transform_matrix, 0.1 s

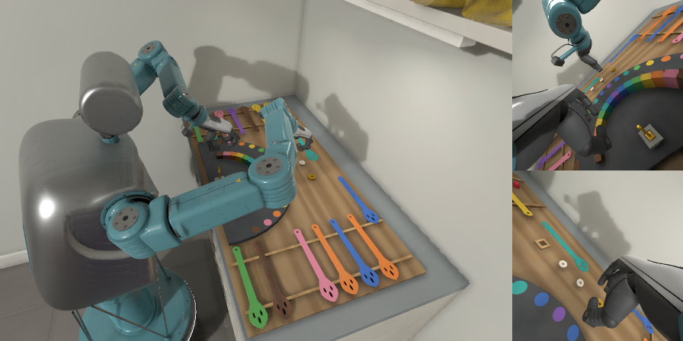R 689 -105 93, -1 0 -100, 99 -12 -1, 17, tips 17 25 106, 17 69 107, 6 44 74. L 470 16 126, 6 0 -100, -97 24 -6, 13, tips 17 -27 106, 18 -66 108, 6 -43 74. Base. Camera 136 -681 719, 41 62 -67, 84 -55 1
right matrix: 0.123 0.992 -0.011 0.689 0.992 -0.123 0.000 -0.105 -0.001 -0.011 -1.000 0.093; gripper: 0.017; thumb: 0.017 0.025 0.106; index: 0.017 0.069 0.107; middle: 0.006 0.044 0.074
left matrix: -0.236 -0.970 0.062 0.470 -0.972 0.236 0.001 0.016 -0.016 -0.060 -0.998 0.126; gripper: 0.013; thumb: 0.017 -0.027 0.106; index: 0.018 -0.066 0.108; middle: 0.006 -0.043 0.074
base: 0.000 0.000 0.000

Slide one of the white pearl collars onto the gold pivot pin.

right matrix: 0.183 0.983 -0.002 0.718 0.983 -0.183 -0.001 -0.070 -0.001 -0.002 -1.000 0.073; thumb: 0.017 0.024 0.106; index: 0.017 0.068 0.107
left matrix: -0.244 -0.968 0.053 0.508 -0.970 0.245 0.002 0.054 -0.015 -0.051 -0.999 0.125; index: 0.017 -0.066 0.108; middle: 0.006 -0.044 0.073
